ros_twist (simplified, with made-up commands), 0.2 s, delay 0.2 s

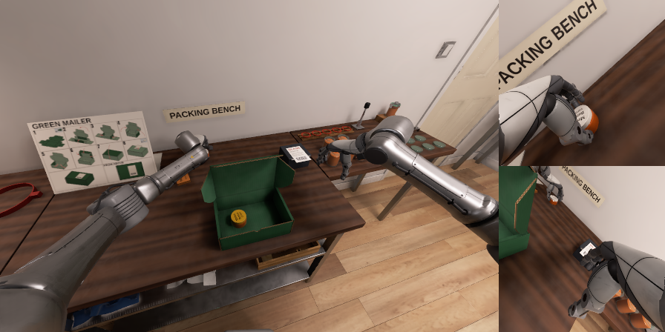R 630 -321 934, 1 0 -100, 87 49 1, 85, tips 10 0 134, 25 101 136, 6 102 135, -12 102 132. L 907 214 814, 26 0 -96, -96 -1 -26, 59, tips 12 -13 134, 24 -92 135, 6 -85 135, -11 -85 132. Base. Camera 141 -4 1386, 75 -2 -66, -3 -100 0

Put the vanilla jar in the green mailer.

right_twist: {linear: {x: 0.000, y: 0.000, z: 0.000}, angular: {x: 0.00, y: 0.00, z: 0.00}}
right_gripper: {position: 0.085}
right_thumb: {thumb_x: 0.000, thumb_y: 0.000, thumb_z: 0.000}
right_index: {index_x: 0.000, index_y: 0.000, index_z: 0.000}
right_middle: {middle_x: 0.000, middle_y: 0.000, middle_z: 0.000}
right_ring: {ring_x: 0.000, ring_y: 0.000, ring_z: 0.000}
left_twist: {linear: {x: 0.000, y: 0.000, z: 0.000}, angular: {x: 0.00, y: 0.00, z: 0.00}}
left_gripper: {position: 0.058}
left_thumb: {thumb_x: 0.000, thumb_y: 0.000, thumb_z: 0.000}
left_index: {index_x: 0.000, index_y: 0.015, index_z: 0.000}
left_middle: {middle_x: 0.000, middle_y: 0.000, middle_z: 0.000}
left_ring: {ring_x: 0.000, ring_y: 0.018, ring_z: 0.000}
cmd_vel: {linear: {x: 0.000, y: 0.000}, angular: {z: 0.00}}
